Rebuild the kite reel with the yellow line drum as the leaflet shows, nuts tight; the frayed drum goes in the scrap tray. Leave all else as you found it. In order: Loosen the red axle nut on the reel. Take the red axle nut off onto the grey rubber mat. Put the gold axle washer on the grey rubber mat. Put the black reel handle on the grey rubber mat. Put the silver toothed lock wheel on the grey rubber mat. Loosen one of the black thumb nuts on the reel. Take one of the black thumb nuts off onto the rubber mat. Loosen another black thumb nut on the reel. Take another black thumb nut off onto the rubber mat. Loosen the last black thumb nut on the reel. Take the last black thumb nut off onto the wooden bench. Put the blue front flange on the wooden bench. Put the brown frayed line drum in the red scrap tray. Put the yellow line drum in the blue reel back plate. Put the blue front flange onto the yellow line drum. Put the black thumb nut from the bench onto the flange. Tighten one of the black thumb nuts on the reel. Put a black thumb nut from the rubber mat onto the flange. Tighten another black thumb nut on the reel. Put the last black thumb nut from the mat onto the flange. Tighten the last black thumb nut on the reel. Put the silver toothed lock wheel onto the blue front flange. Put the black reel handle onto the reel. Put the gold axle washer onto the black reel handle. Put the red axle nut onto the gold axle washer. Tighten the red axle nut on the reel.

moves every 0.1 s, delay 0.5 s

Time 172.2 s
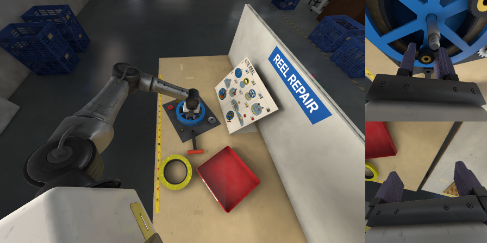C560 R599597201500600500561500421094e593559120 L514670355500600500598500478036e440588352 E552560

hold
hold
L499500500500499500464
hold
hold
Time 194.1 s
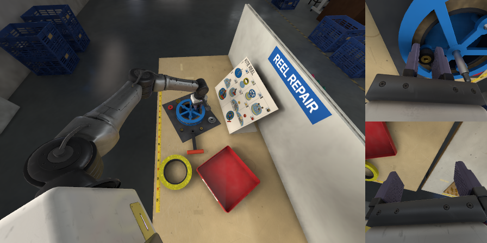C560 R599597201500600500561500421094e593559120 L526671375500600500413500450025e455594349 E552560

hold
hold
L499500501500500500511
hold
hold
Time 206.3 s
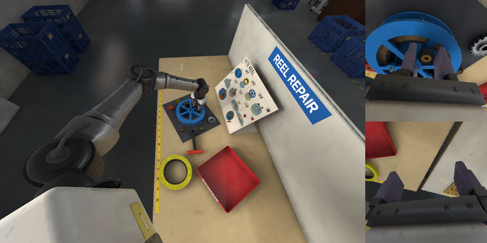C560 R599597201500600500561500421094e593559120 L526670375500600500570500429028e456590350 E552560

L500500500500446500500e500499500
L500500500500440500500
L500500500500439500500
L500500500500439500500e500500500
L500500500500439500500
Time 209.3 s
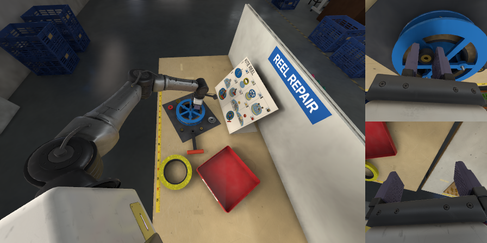C560 R599597201500600500561500421094e593559120 L526670375500600500477500403027e455594349 E552560

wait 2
L500500499
L500500499500514500500
L500500500500537500500
L500500500500554500500e502497501
L500500500500560500500
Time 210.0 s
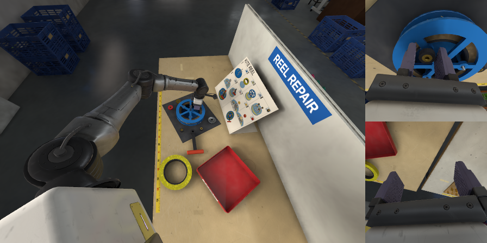C560 R599597201500600500561500421094e593559120 L526670376500600500477500403036e455594349 E552560

L500500500500561500500
L500501500500561500500
L500500500500561500500e502496501
L500500500500561500500
L500499500500561500500
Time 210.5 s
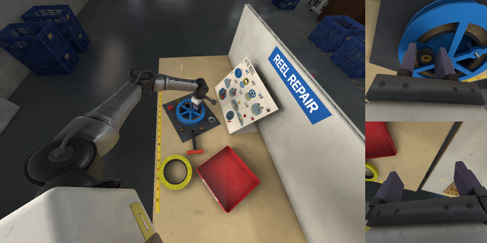C560 R599597201500600500561500421094e593559120 L526670375500600500422500438036e455593349 E552560

L500500500500561501500
L500500500500560500500e503497501
L500500500500561500500
L500499500500561500500
L499501500500561500500
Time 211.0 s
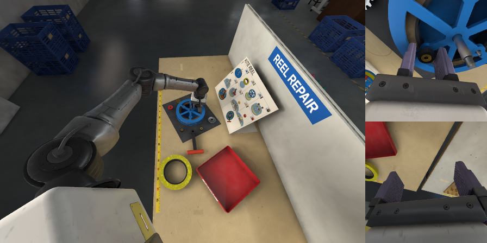C560 R599597201500600500561500421094e593559120 L526670375500600500405500531036e455592349 E552560

L500501500500561500500e501498500
L500500500500561500500
L501499500500561500500
L500500500500560500500e502497501
L500500500500560500500
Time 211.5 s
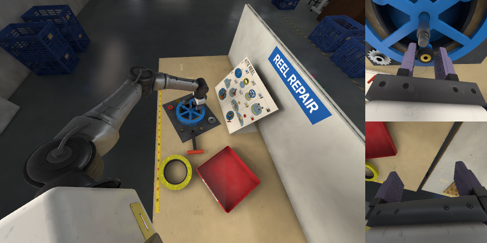C560 R599597201500600500561500421094e593559120 L526670375500600500484500599036e455592349 E552560

L500500500500561500500
L500500500500561500500
L500500500500561500500e500499500
L500500500500561500500
L500500500500561500500
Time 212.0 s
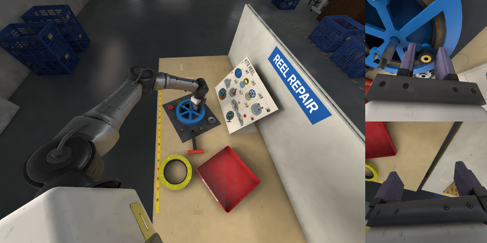C560 R599597201500600500561500421094e593559120 L526670375500600500587500550036e456591350 E552560

L500500500500548500500e502496501
L500500500500524500500
hold
hold
L500500500500500500500
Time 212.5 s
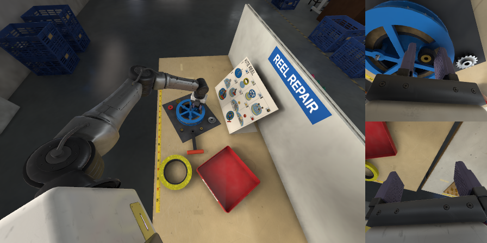C560 R599597201500600500561500421094e593559120 L526670375500600500584500445036e456591350 E552560

hold
hold
L500500500500500500464
hold
hold
hold
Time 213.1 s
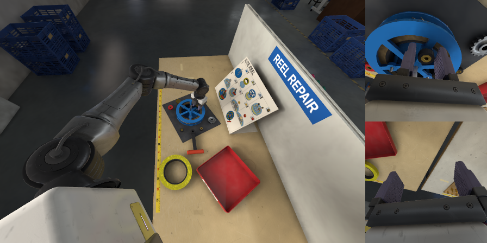C560 R599597201500600500561500421094e593559120 L526670375500600500570500428036e457589350 E552560

hold
hold
L500500500500487500500
L500500500500463500500
L500500500500446500500
L500500500500440500500
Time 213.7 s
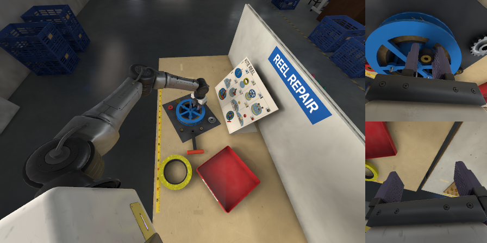C560 R599597201500600500561500421094e593559120 L526670375500600500570500428026e457589350 E552560

L500500500500439500500e500500500
L500500500500439500500
L500500500500439500500
L500500500500439500500
L500500500500439500500e500499500
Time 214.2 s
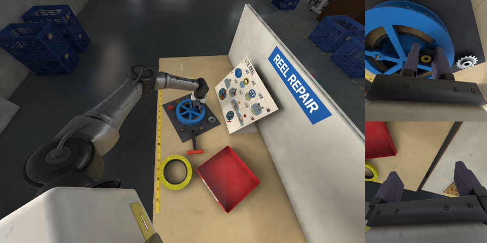C560 R599597201500600500561500421094e593559120 L526670375500600500599500487026e456591350 E552560

L500500500500439500500
L501500500500439500500
L501500500500439500500
L501500500500439500500e500500500
L501500500500439500500
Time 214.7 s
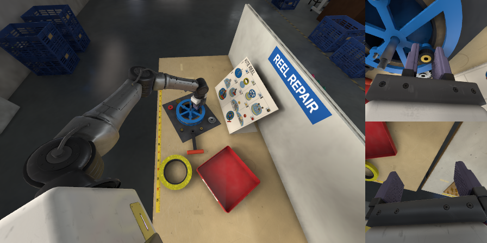C560 R599597201500600500561500421094e593559120 L526670375500600500557500582026e456591350 E552560

L500500501500439500500
L500500501500439501500e499501499
L500500501500439501500
L500500501500439500500
L500500501501439500500e500500500
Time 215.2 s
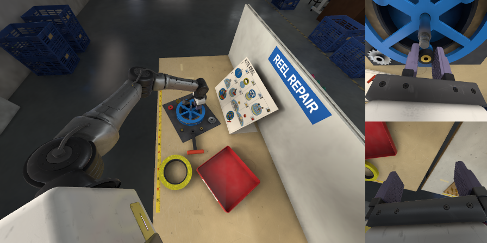C560 R599597201500600500561500421094e593559120 L526670375500600500452500588026e455592350 E552560

L500500501500439500500
L500500501500439500500
L500500501500439501500
L500500501500439501500e501500500
L500500501500440500500
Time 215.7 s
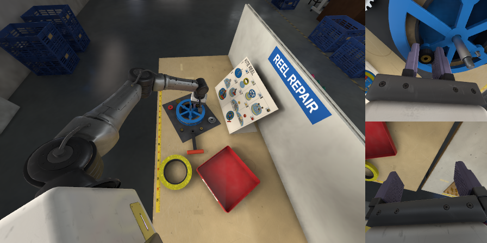C560 R599597200500600500561500421094e593559120 L526670375500600500400500509026e455593349 E552560

L499500501500453500500
L499500501500475501500
hold
hold
hold
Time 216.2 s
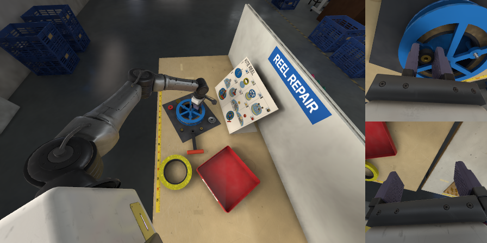C560 R599597201500600500561500421094e593559120 L526670375500600500456500410026e455593349 E552560

L499500500500500500510
hold
hold
hold
hold
hold
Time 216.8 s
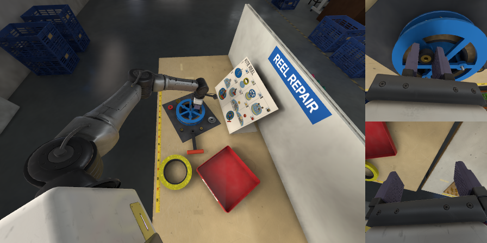C560 R599597201500600500561500421094e593559120 L526670375500600500477500403026e454594349 E552560

L501500500500514500500
L501500500500537500500
L500500500500554500500e503496501
L500500500500560500500
L501499501500561500500
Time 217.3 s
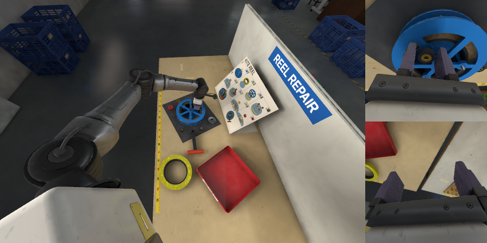C560 R599597201500600500561500421094e593559120 L526670375500600500477500403036e454594349 E552560

L500500500500561500500
L500500499500561500500e501497501
L499501500500561500500
L500500500500561500500
L500500500500560500500
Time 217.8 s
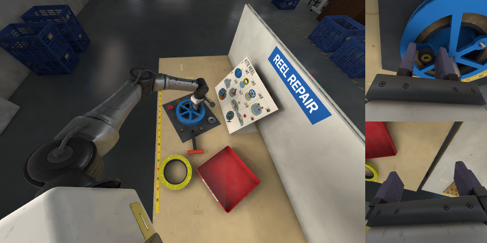C560 R599597201500600500561500421094e593559120 L526670376500600500410500456036e455593349 E552560

L500500500500560500500e502496501
L500500500500561500500
L500499501500561500500
L500500500500561501500
L500500500500561500500e501498500
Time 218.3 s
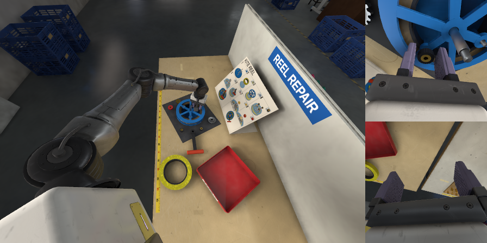C560 R599597201500600500561500421094e593559120 L526670375500600500420500560036e455592349 E552560

L500500499500561500500
L500500500500561500500
L500501500500561500500e501498500
L500500500500561500500
L500499500500561500500
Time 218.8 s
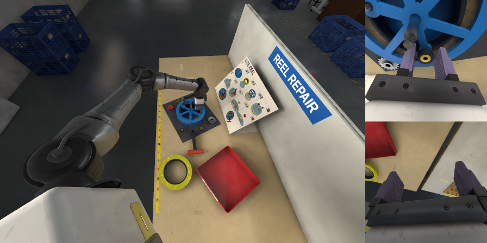C560 R599597201500600500561500421094e593559120 L526670375500600500506500600036e455592350 E552560

L500500500500561500500e502497501
L500500500500561500500
L501499501500561500500
L500500500500561500500
L500501500500547500500
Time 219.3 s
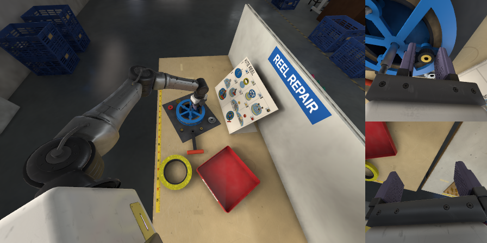C560 R599597201500600500561500421094e593559120 L526670375500600500596500529036e456591350 E552560

L499500500500524500500
L500500500500507500500
hold
hold
L500500500500499500464
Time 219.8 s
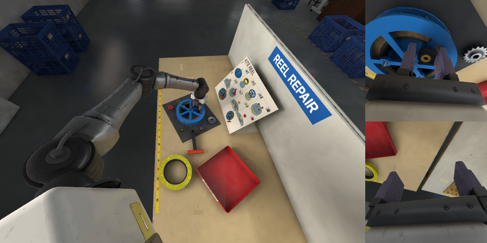C560 R599597201500600500561500421094e593559120 L526670375500600500578500437036e456590350 E552560

hold
hold
hold
hold
hold
hold
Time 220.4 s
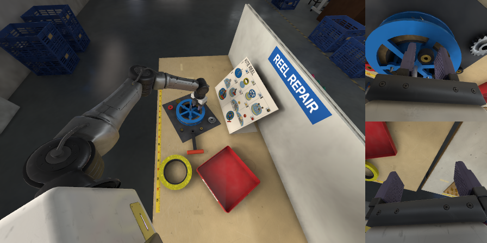C560 R599597201500600500561500421094e593559120 L526670375500600500570500429036e456590350 E552560

hold
L500500500500487500500e500497500
L500500500500464500500
L500500500500446500500
L500500500500440500500e499500500
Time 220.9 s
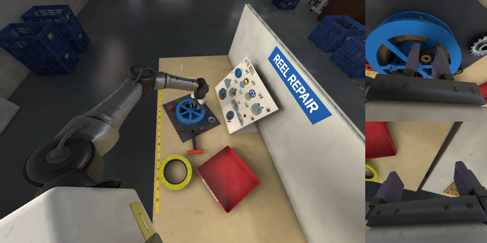C560 R599597201500600500561500421094e593559120 L526670375500600500570500429025e456590350 E552560

L500500500500440500500
L500500500500440500500
L500500500500439500500e500499500
L500500500500439500500
L500500500500439500500
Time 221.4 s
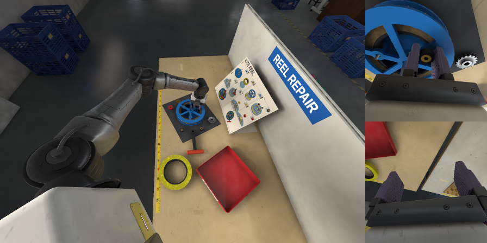C560 R599597201500600500561500421094e593559120 L526670375500600500599500487025e456591350 E552560

L500500500500439500500
L500500500500439500500
L500500500500439500500e500500500
L500500500500439500500
L500500500500439500500
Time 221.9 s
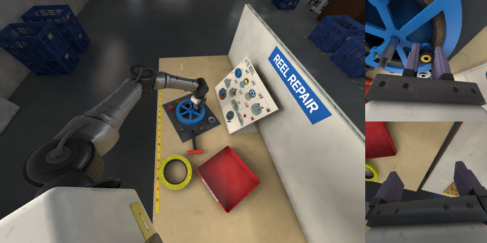C560 R599597201500600500561500421094e593559120 L526670375500600500566500575025e456590350 E552560

L500500500500439500500e500500500
L500500500500439501500
L500500500500439501500
L500500500500439500500
L500500500500439501500e501500500
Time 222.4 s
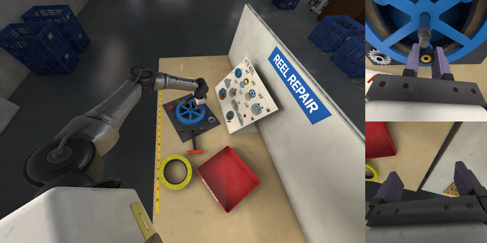C560 R599597201500600500561500421094e593559120 L526670375500600500453500588025e455592349 E552560

L500500500500439501500
L500500500500439500500
L500500500500439500500
L500500500500439500500e500500500
L500500500500439500500
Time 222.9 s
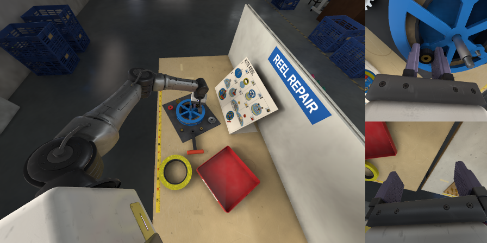C560 R599597200500600500561500421094e593559120 L526670375500600500400500498025e455593349 E552560

L500499501500452500500
L499497500500476500500
L500494500
L500493500
L500494500
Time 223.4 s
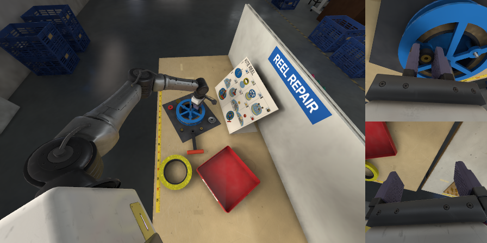C560 R599597201500600500561500421094e593559120 L526670375500600500457500410025e455593349 E552560

hold
hold
hold
hold
hold
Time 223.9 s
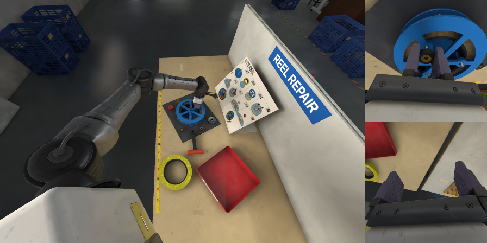C560 R599597201500600500561500421094e593559120 L526667375500600500476500403025e454593349 E552560

L501501500
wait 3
L499488500
L501477498500501500500
L506473487500510500500
L512480473500520500500e501487503
